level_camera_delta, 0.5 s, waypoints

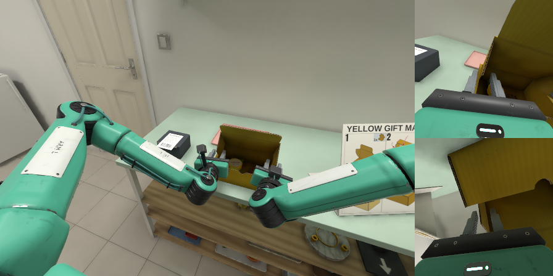R 231 418 437, 40 17 90, -90 -10 42, 30. L 44 421 508, 30 17 94, 95 -9 -28, 30. Base. Head 21 34. Camera 533, 0 57 82, 100 0 0

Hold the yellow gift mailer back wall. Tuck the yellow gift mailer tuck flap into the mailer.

R482492461500499500500 L484496458499500499500 B500500500
